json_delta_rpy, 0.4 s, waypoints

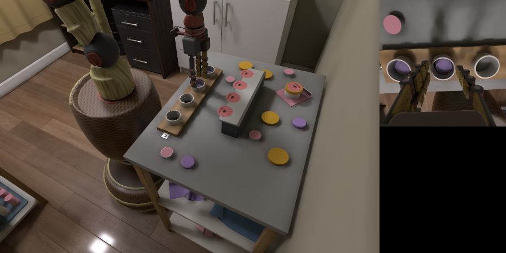R 395 -37 66, 1 0 -100, -38 -93 0, 54. Base. Camera 476 -729 601, -12 64 -76, 99 10 -7

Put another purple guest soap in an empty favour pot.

{"arm": {"position": {"x": 56.3, "y": -26.9, "z": 34.9}, "grip": 0.43}, "base": {"forward": 0.2, "left": 0.1, "turn_left": 0.0}}
